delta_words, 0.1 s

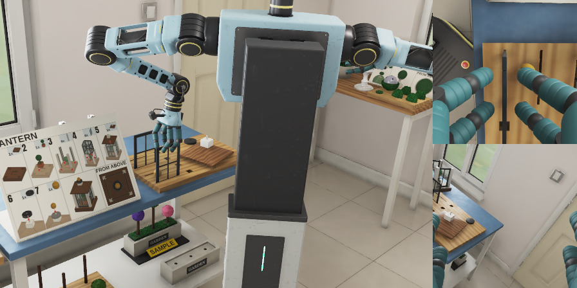R 510 432 1816, -94 12 33, 25 -43 87, 112, tips 19 -66 131, 19 66 131, -19 66 131, -19 -66 131. L -138 729 1602, -16 98 -14, -67 0 74, 20, tips 19 18 131, 19 -18 131, -19 -18 131, -19 18 131. Base. Camera 879, 2 41 91, 100 -5 0

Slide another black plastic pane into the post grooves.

R right 0 tipaway 0 L down 6 tipaway 0 close 1i500500500m500500500r500500500 B500500500
